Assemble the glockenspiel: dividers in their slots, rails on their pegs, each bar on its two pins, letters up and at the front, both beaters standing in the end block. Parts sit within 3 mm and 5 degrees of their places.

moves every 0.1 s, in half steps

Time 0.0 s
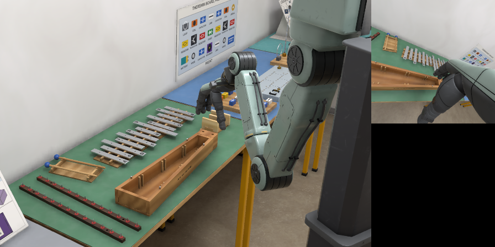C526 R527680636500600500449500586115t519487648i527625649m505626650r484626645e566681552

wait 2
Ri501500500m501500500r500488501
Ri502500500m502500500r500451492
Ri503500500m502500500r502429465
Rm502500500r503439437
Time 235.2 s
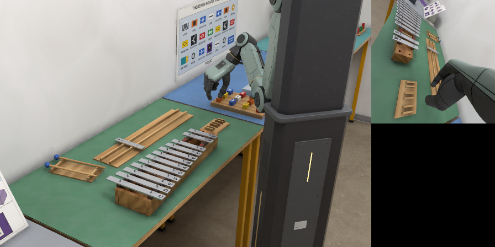C526 R538709751493598517409501458015t520532649i520580650m508553589r487548579e584681679

B500500494
B500500486
B500500478
R503500500 B500500470
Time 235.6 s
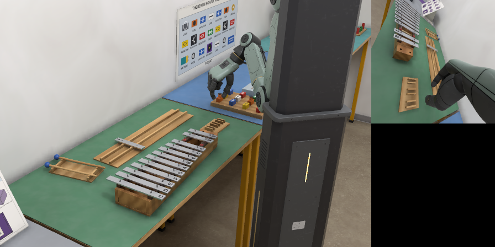C526 R544709753494598518407501463015t520532649i520580650m508553589r487548579e585681680

B500500463
B500500456
B500500451
B500500446
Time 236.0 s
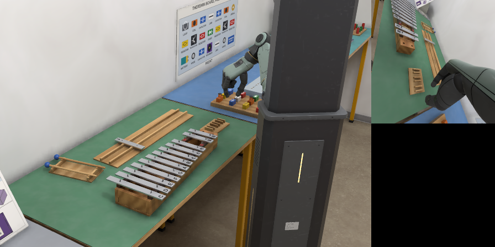C526 R560709759497598518403501476015t520532649i520580650m508553589r487548579e590681680

R501498501 B500500442
B500500438
B500500436
B500500435
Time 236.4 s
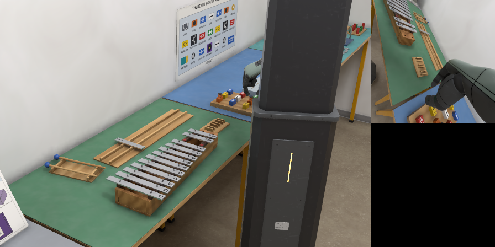C526 R584709764500598519400501495015t520532649i520580650m508553589r487548579e598681680

B500500435
B500500436
B500500437
B500500440
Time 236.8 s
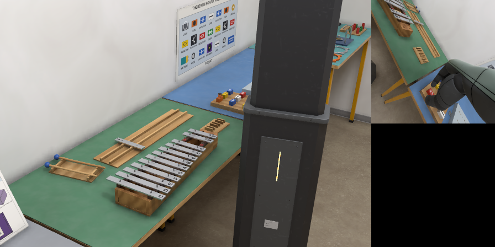C526 R608709763504598518401501515015t520532649i520580650m508553589r487548579e606681679

B500500444
B500500449
B500500454
B499500460
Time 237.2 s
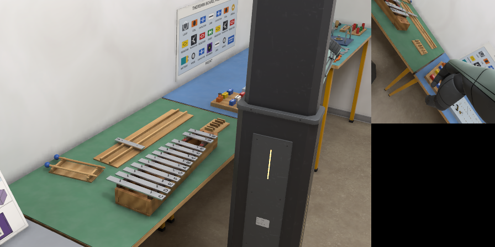C526 R627709759507598517405501530015t520532649i520580650m508553589r487548579e611681676

B499500467
R499500499 B500500474
B500500482
R497502503 B500500491
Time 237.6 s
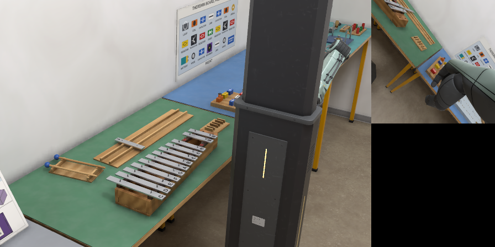C526 R635709756508598517407501537015t520532649i520580650m508553589r487548579e614681674

B498500498
B492500500
R500498497 B483500500
B473500500
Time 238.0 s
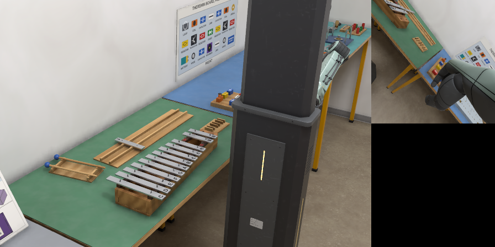C526 R633710752508598517407501537015t520532649i520580650m508553589r487548579e612681671

B464500500
B457500499
B450500499
B445500500
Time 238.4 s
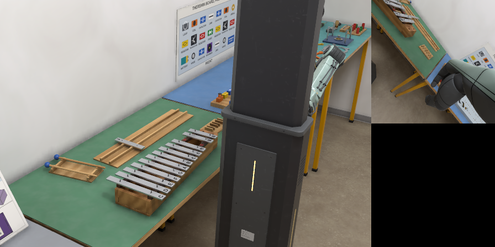C526 R622709734508598517407501537015t520532649i520580650m508553589r487548579e603681655

B443500500
B442500500
B442500499
B444500499
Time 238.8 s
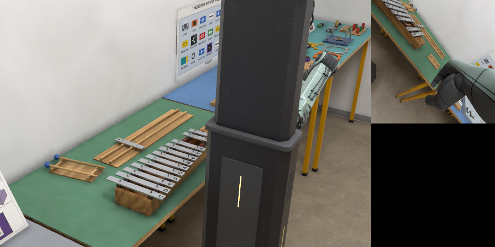C526 R609709712508598517407501537015t520532649i520580650m508553589r487548579e590681632

B448500500
B453500500
B460500500
B467500500
